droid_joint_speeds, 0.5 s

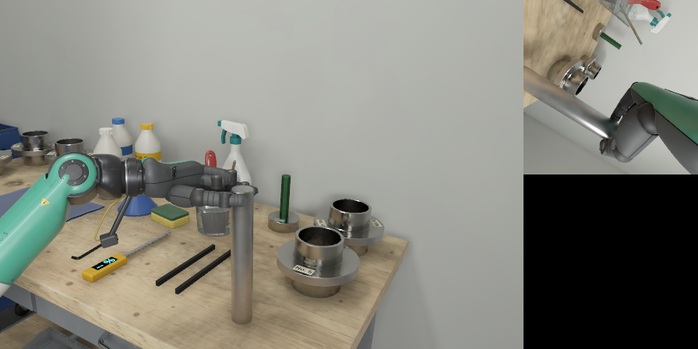R joints 9 -12 138 -44 -48 -57, 522 -245 252, 22 -98 -3, 97 22 -4, 18, tips 24 30 153, 23 81 155, 9 56 78. Camera -59 -602 511, 83 46 -31, 50 -87 4

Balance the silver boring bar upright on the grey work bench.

[0.00, 0.00, 0.00, 0.00, 0.00, 0.00, 0.80, 0.002, -0.036, 0.006, -0.004, 0.035, 0.007, 0.000, 0.000, 0.000]
